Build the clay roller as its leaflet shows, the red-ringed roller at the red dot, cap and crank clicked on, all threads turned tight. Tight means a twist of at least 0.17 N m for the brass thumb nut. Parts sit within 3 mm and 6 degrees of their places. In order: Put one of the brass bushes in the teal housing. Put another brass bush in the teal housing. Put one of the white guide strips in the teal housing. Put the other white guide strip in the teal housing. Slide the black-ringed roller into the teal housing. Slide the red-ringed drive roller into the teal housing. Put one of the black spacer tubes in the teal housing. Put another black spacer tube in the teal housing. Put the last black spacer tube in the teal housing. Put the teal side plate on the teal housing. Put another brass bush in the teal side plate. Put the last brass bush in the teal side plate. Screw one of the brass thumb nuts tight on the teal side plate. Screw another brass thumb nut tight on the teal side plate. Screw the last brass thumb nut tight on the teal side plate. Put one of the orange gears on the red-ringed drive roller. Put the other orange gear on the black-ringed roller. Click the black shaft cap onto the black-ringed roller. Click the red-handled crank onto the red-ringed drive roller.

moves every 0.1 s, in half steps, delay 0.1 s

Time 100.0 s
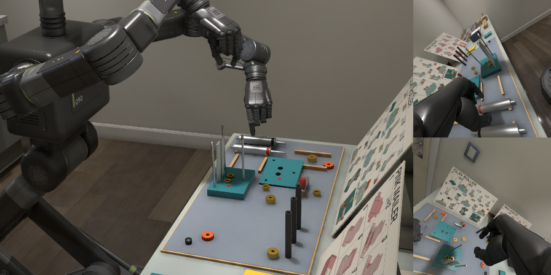C526 R506611587503600498588497452010t515529624i516564625m506543574r490540566l478539560e448586532 L524680632499600495506505600025t515481624i515426625m506456575r490460566l478460560e482620719

L523528550503540499500
L519522538501532498500
L512514525501522498500
L504506512
hold
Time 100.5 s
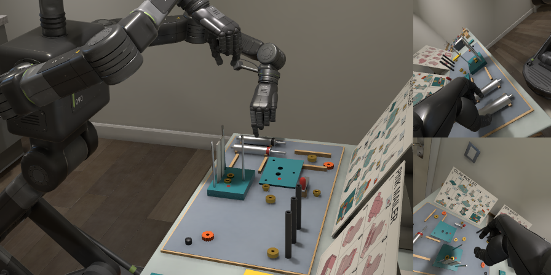C526 R506611587503600498588497452010t515529624i516564625m506544574r490540566l478539560e448586532 L529686642499600496532504595025t515481624i515426625m506456575r490460566l478460560e484625716

hold
L496498499500500500500
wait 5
R497498497 L499496497
L498496495
hold
L497498497
hold
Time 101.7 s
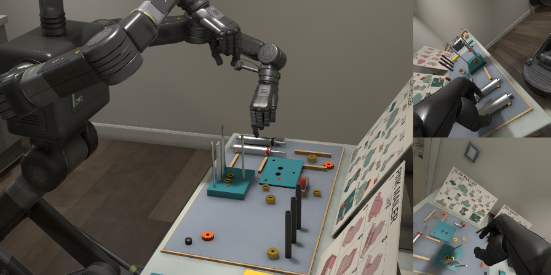C526 R506611587503600498588497452010t515529624i516564625m506544574r490540566l478539560e448586532 L529686642499600496532504595025t515481624i515426625m506456575r490460566l478460560e484625715

hold
L496512499502500501500
L494526498
L492536497
L496534499t500497500i500502500e502508494
L496524499t500494500i500505500
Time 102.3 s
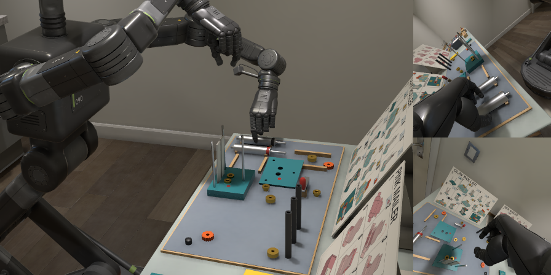C526 R506611586503600498588497452010t515529624i516564625m506544574r490540566l478539560e448586532 L528691642498600497532504595025t515481624i515426625m506456575r490460566l478460560e484627715

L498512499501498498500
Lt500495500i500505500
Lt500496500i500505500
Lt500496500i500505500
Lt500495500i500505500
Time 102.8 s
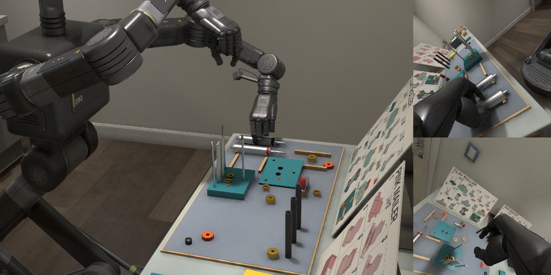C526 R506611587503600498588497452010t515529624i516564625m506544574r490540566l478539560e448586532 L528694642499600497531503595014t515474625i515433625m506456575r490460566l478460560e484627714

Lt500500499i500505500
Lt500497499i500503499
Lt501490497i501509497m500500498r500500498l501500498
Lt502483495i502514495m500500497r500500497
Lt501481495i502515495l501500497
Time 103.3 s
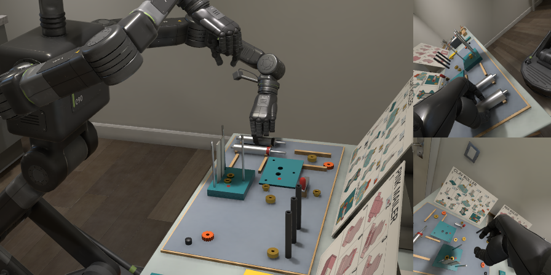C526 R506611587503600498588497452010t515529624i516564625m506544574r490540566l478539560e448586532 L528694642499600497531503595011t515473624i515436625m506456574r490460566l479460559e484627714

R495498496503500499500 L499494497m500500497r500500497
R491498495e494494494 L499488497t501483495m500500497r500500497l500500498
R492498493e492492493 L498478495499502497500i503515495m500500497r500500497l500500498
Re492488497 L494464494498502495500m500500497r500500497l500500498
R495498496500502500500 L488450485498502489500
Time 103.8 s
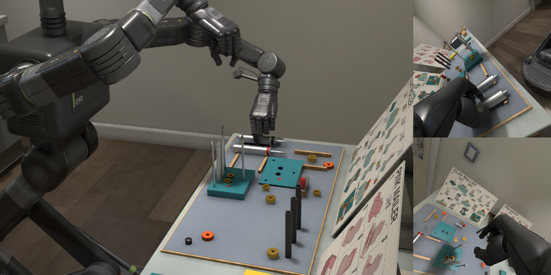C526 R506611586503600499588497452010t515529624i516564625m506544574r490540566l478539560e447585530 L528692641500600497532503595010t515471624i516436625m506456569r490460561l479460555e484627714

R496498499 L484438478494504481500m500500497r500499497l500499498
L478434467490506473500
L474438459488508468500t502484495m500500497r500499498l500499498
L471442454486508466500
L470444452485510463500m500499497r499499498l500499498
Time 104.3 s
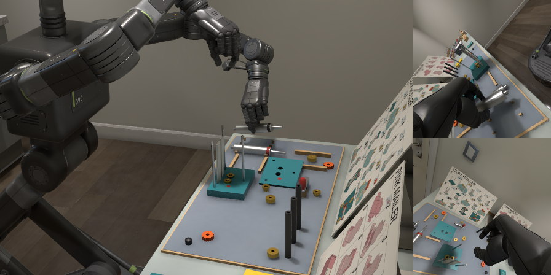C526 R506612586503600499587497452010t515529624i516564625m506544574r490540566l478539560e446585530 L525679634518598490536503593010t515471624i516436625m507456565r490459558l478459552e481623719

L470446452483508462500e484482522
L468448453483508462500
L470448453481508462500r500498499
L470448452481510464500
L472448452481510464500
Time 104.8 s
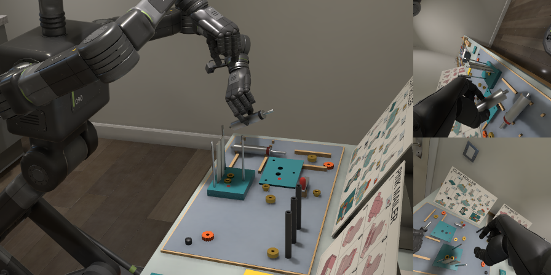C526 R506612586503600499587497452010t515529624i516564625m506544574r490540566l478539560e446584530 L520667623545586476543502590010t515471624i516436625m507455563r490457556l478458551e478619724

L472448452481510464500
L472450452481510464500
L472452452481510464500
L472452452480510466500
L470452452478510465500
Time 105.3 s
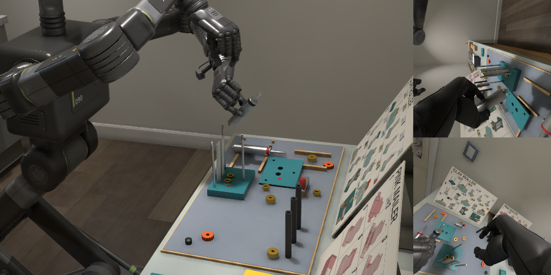C526 R506612586503600499587497452010t515529624i516564625m506544574r490540566l478539560e446585530 L515655611566564460551501586010t515471624i516436625m507455563r490457556l478458551e477619724

L472450452476510464500
L472450452476510464500
L474452453478508467500
L473456450476510466500
L475464449476510466500
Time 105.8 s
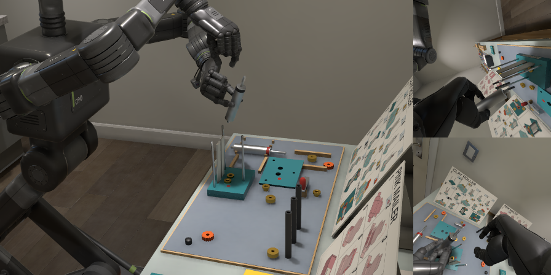C526 R506612586503600499587497452010t515529624i516564625m506544574r490540566l478539560e446584530 L510643599576536446558501582010t516471624i516436625m507455563r490457556l478458551e479623722

L475474449476510466500
L477482456477508469500
L481490464479508474500
L485494471484506480500
L490498480488504485500
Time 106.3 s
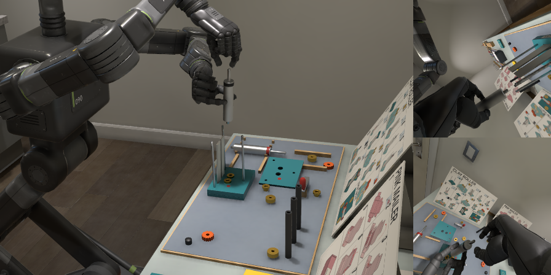C526 R506612586503600499587497452010t515529624i516564625m506544574r490540566l478539560e447585530 L506638589577509437563501577010t516471624i516436625m507455563r490457556l478458551e481639715

L492498487
L496498494498500495500
hold
hold
hold
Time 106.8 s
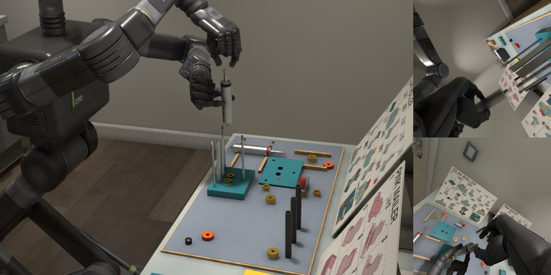C526 R506612586503600499587497452010t515529624i516564625m506544574r490540566l478539560e447584530 L505637587576500435565500576010t516471624i516436625m507455563r490457556l478458551e481645713

hold
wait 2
R494504498501498498500
R495512496e493500489
R493518495e492500487
R493520495501500498500e489494488
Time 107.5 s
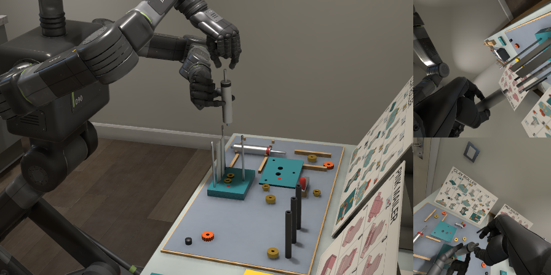C526 R505613586504600499588496452010t515529624i516564625m506544574r490540566l478539560e446585529 L505637587576500435565500576010t516471624i516436625m507455563r490457556l478458551e481645713

R494520498
R497518497t500503500i500499500
R499512497t500505500i500496500
R498506499
Rt500504500i500496500
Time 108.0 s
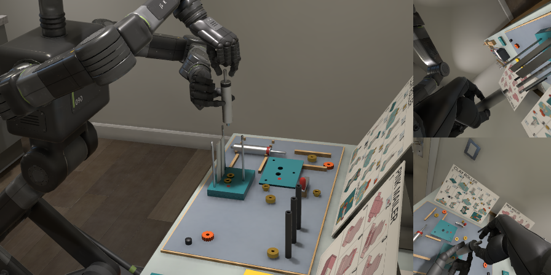C526 R505618585504600499588496452006t515532624i516562625m506543574r490540566l478539560e445585528 L504637587576500435565500576010t516471624i516436625m507455563r490457556l478458551e481645713

Rt500503500i500496500
R496498499t499503500i500496500 Lt502484496
Rt499503500i500496500
Rt500504500i501496500
Rt500504500i500495500
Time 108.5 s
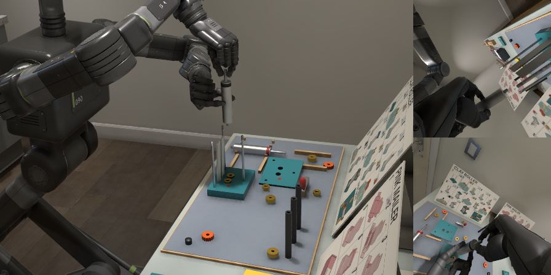C526 R505618585504600499588496452000t515536624i516557626m506543574r490540566l478539560e445585528 L504637587576500435565500576010t516471624i516436625m507455563r490457556l478458551e481645713

Rt500502499i500497499
Rt501506498i501493497m500500498r500500498l500500498
Rt501509497i502491496m500500497r500500497l501500497
Rt501510497m500500497
Rt501511497i502491497m500500497r500500497l501501497
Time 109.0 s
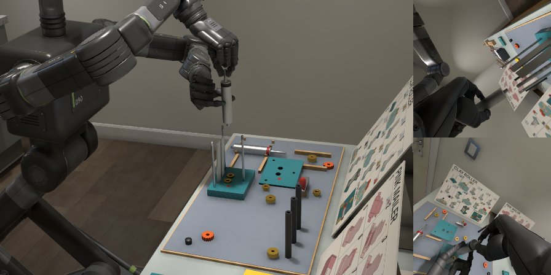C526 R505618585504600499588496452000t515537624i516555625m506544572r490540564l479539558e445585528 L504637587576500435565500576010t516471624i516436625m507455563r490457556l478458551e481645713

Rm500500497r500500497 Lt500492498i500508498
Ri501490496m500500497l500500498 Lt499500500i500501500
Ri501489496m500500497r500500497l500500498 Lt500501500i500499500
Rt501510496m500500497l500500498 Lt500502500i501499500
R496502499m500500497r500500497l500501498 L494496500t500502500i500498500
R498508499 L490498505501500503500t500502500i500497500
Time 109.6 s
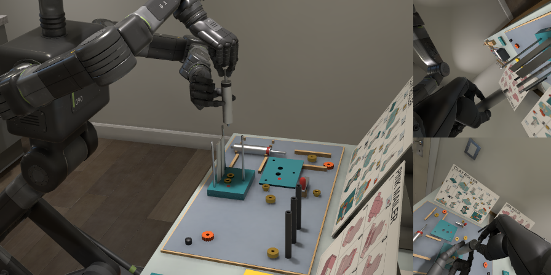C526 R505618585504600499588496452000t515538624i516555625m506544568r491540560l479540554e445585528 L505637587576500435565500576013t516473625i516434625m507455563r490457556l478458551e481645713

R499522497m500500497r499501498l500501498 L480500514504498506500t500507500i500492500m500501504r500502504l500501503
R501540498502500501500 L470500526507498509500t499507500i499493500m500501506
R501558498 L470502532512496515500t499505500m500500506r500502507l501502506
R500572500m500501499r500501499l500501499 L479508535516494520500m500500506r500500504l500501504
R500576500e508534490 L497518533521492526500m500500505r500500504l500500503
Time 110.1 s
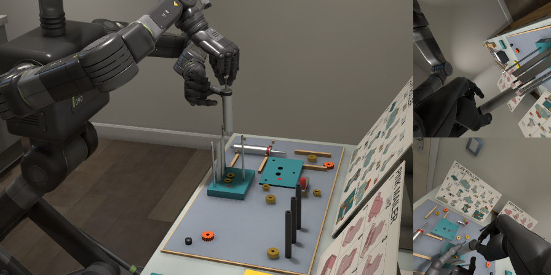C526 R506625585504600500588497452000t515538624i516555625m506544564r490541557l478541552e447589527 L500638591577507437564501577024t516480625i516426625m507456568r490459560l478460554e479642716

R498576499 L512526532524492529500m500501505r500500502l500500502e501436522
R498572499r500502499 L521530531525492532500r500500502e501434515
R496568499 L523528531525490532500r500500502e500440513
R496564499 L523530531524490534500l501500501e499450508
R496554499 L524530529522490535500r500501501e500456506
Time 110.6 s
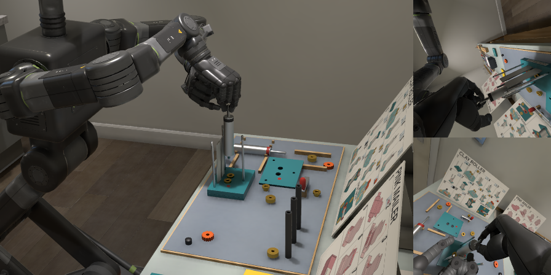C526 R506643586504600500588496453000t515538624i516555625m506545563r490543556l478542551e449597525 L503645599576536446558501582024t515481625i515426625m507457574r490459565l478460558e479629721

R498538499 L526532530522490535500r500501501
R498526499 L526534530522490535500l500501501
R496512499 L524534529522492535500
R496504499 L524538529521492537500
L524542529521492537500
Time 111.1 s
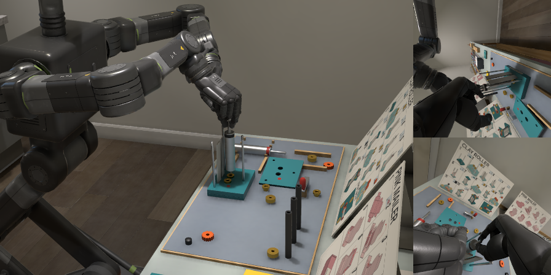C526 R506653586504600500588497453000t515538624i516555625m506545563r490543556l478542551e450602525 L509654607565564460551502586024t515481625i515426625m507457574r490460566l479461559e479621722

L526546530521490537500
L526548528519490536500
L526550528519490538500
L526550528519490538500
L527548531517492538500
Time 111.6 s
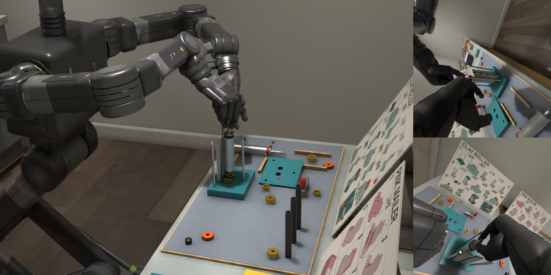C526 R506653586504600500588497453000t515538624i516555625m506545563r490543556l478542551e450602524 L514666615544586476544503590024t515481625i515426625m507457574r490460566l478461560e481622720

L527548531517492538500
L527550531517492538500
L527550531517490538500e519512469
L528550529515490537500e517514470
L523540525513492530500e517512470
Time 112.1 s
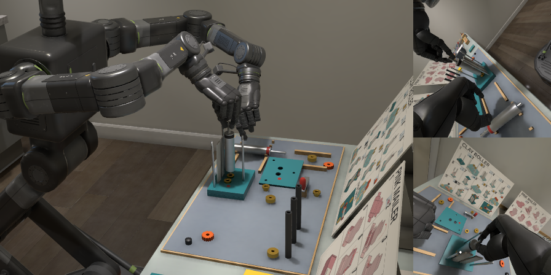C526 R506653586504600500588496452000t515538624i516555625m506545563r490543556l478542551e450602524 L520679623515598490536504593024t515481625i515426625m507457574r490460566l478461560e484625714

L517530519509496522500
L507516509504498512500
L502506505
hold
hold
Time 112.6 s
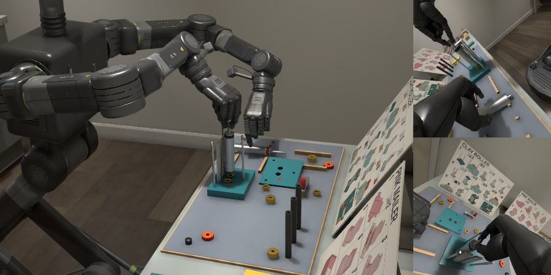C526 R506653586504600500588497453000t515538624i516555625m506545563r490543556l478542551e450602524 L524686628499600496532504595024t515481625i515426625m507457574r490460566l478461560e487628710

hold
hold
hold
hold
hold
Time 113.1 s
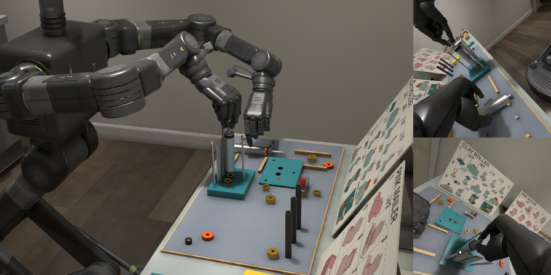C526 R506653585504600500588497452000t515538624i516555625m506545563r490543556l478542551e450602524 L524686628499600496532504595024t515481625i515426625m507457574r490460566l478461560e487628710

R500498500
R501500498
R501502498
R498504499
R498504499
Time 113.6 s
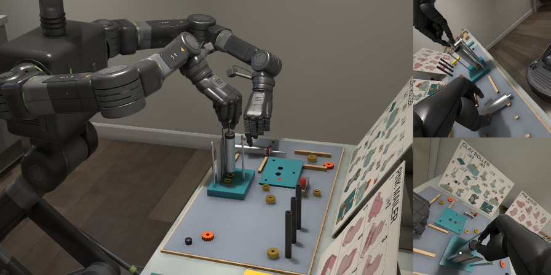C526 R506654585504600500588497452000t515538624i516555625m506545563r490543556l478542551e450603525 L524686628499600496532504595024t515481625i515426625m507457574r490460566l478461560e487628710

R498504499
R496502499
hold
hold
hold
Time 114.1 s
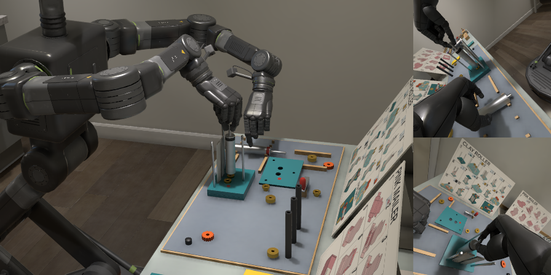C526 R506655586504600500588496453000t515538624i516555625m506545563r490543556l478542551e450604525 L524686628499600496532504595024t515481625i515426625m507457574r490460566l478461560e487628710

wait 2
R496498499
R494500498501500498500
R492504499501500496500
R492506499
R494506498
R496506499
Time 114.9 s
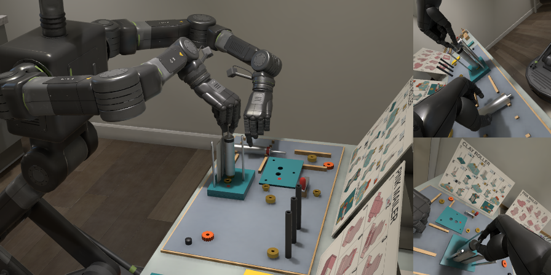C526 R505657586505600500588495452000t515538624i516555625m506545563r490543556l478542551e450604524 L524686628499600496532504595024t515481625i515426625m507457574r490460566l478461560e487628710

R498504499
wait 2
R496498499
hold
Rt501508497i502492497
Rt500503499i500497499
R498500499t500499500i500501500
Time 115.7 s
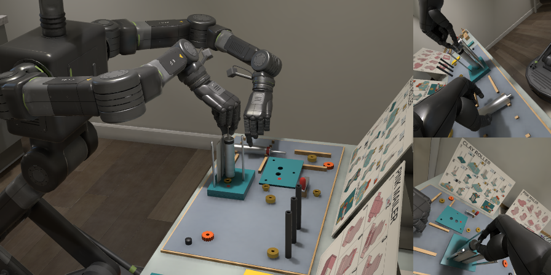C526 R505658586505600500588495452000t515538624i516555625m506545563r490543556l478542551e450605524 L524686628499600496532504595024t515481625i515426625m507457574r490460566l478461560e487628710

Rt500499500i499501500
Rt500498500i500502500
Rt500498500i499502500
Rt500495500i499506500m500500502r500499501l500499501
Rm500501504r500499502l500500503
Rm500499507r500498506l500499504
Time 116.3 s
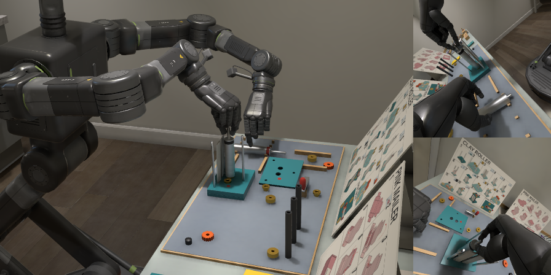C526 R505658586505600501588495452003t515534624i516559625m506545563r490543556l478542551e450605524 L524686628499600496532504595024t515481625i515426625m507457574r490460566l478461560e487628710

Rm500499504r500499504l501498506
R497492497t501497500i500503500m500497505r500497504 L499506497502500501500
R497486497m500499504r500498504l500499502 L501518496
R497468497501498498500l500500502 L501532496
R496450499501494498500t500499500 L501536498
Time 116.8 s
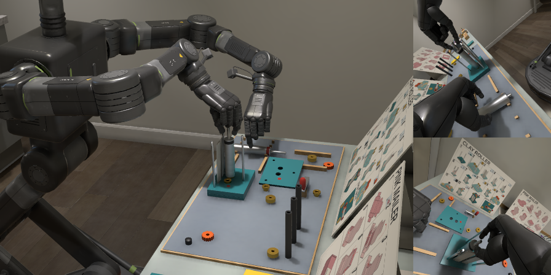C526 R505657586505600500588495453009t515530624i515564625m507543571r490540562l479540557e450605524 L524687628499600496532504595024t515481625i515426625m507457574r490460566l478461560e487628709

R497438497498484499500m500501502r500501501 L498530499t500494500i500505500
R496440494498474499500r500501501 L498518499
R496446492500466500500r500501501l501499501 L498506499i500505500
R495452490500460500500r500500501e471484467 Lt500495500i500505500
R496456492500458500500r500500501e473486469 Lt500495500i500505500
